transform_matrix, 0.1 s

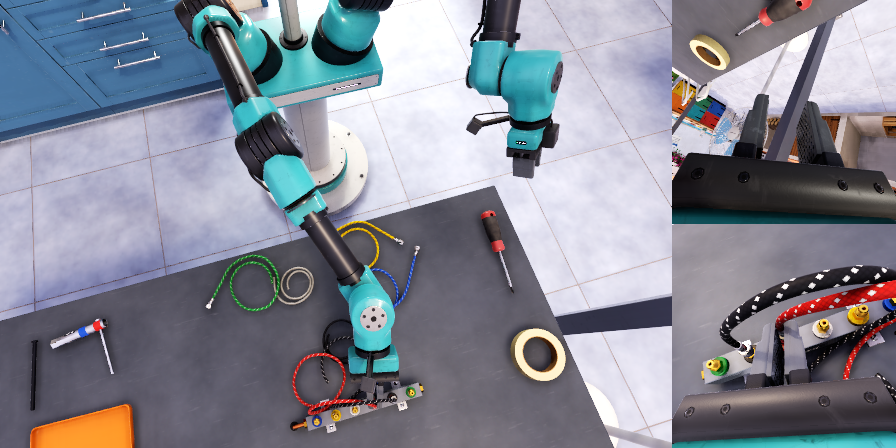R 1001 -44 916, 85 -17 -49, -20 -98 0, 6. L 645 369 1060, 51 13 -85, -63 73 -27, 30. Camera 906 -84 1769, -32 6 -95, 25 97 -2
right matrix: 0.481 -0.195 0.855 1.001 -0.092 -0.981 -0.173 -0.044 0.872 0.005 -0.490 0.916; gripper: 0.006
left matrix: -0.588 -0.629 0.509 0.645 -0.670 0.731 0.129 0.369 -0.453 -0.265 -0.851 1.060; gripper: 0.030

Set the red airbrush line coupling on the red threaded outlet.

right matrix: 0.476 -0.247 0.844 1.002 -0.117 -0.969 -0.217 -0.044 0.872 0.005 -0.490 0.914; gripper: 0.000
